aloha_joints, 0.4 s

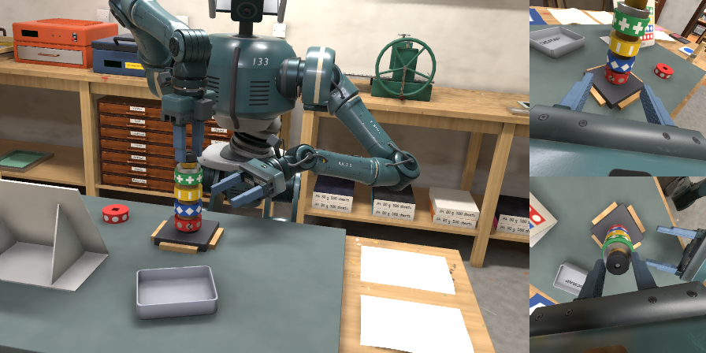R joints 126 -1 -130 64 -39 78 158, 524 -4 210, 0 0 -100, -92 38 0, 40. L joints 24 48 -46 129 23 -32 -152, 459 62 101, 69 -67 -26, -70 -71 -1, 72. Torso joints 357. Base. Camera 1483 294 546, -93 -14 -35, -17 98 6
[0.417, 0.830, -0.796, 2.247, 0.402, -0.558, -2.647, 0.65, 2.205, -0.024, -2.267, 1.111, -0.675, 1.361, 2.759, 0.36, 0.357, 0.000, 0.000, 0.000]

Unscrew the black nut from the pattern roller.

[0.417, 0.830, -0.795, 2.247, 0.401, -0.559, -2.647, 0.65, 2.185, -0.006, -2.221, 1.115, -0.724, 1.378, 2.538, 0.00, 0.357, 0.000, 0.000, 0.000]
